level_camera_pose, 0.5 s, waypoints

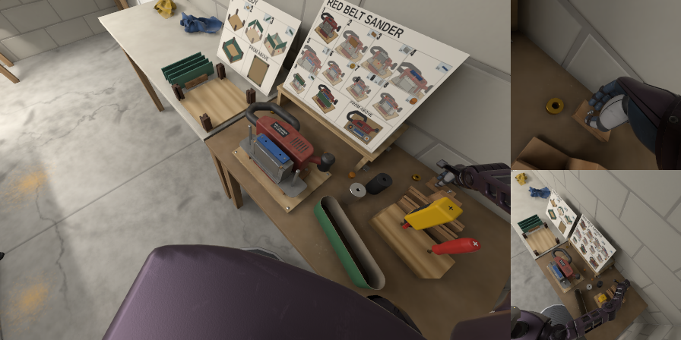R 626 593 279, 0 100 0, 77 0 64, 18, tips 12 24 104, 20 54 105, 5 55 105, -8 34 55, -17 33 50. Base. Head 19 61. Camera 626, 0 88 48, 100 0 0
R656648320500600500577500564018t500500500i500500500m500500500r500500500l500500500 B500500500 E500500

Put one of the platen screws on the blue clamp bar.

R656649320500600500577500563008t500505500i500495500m500495500
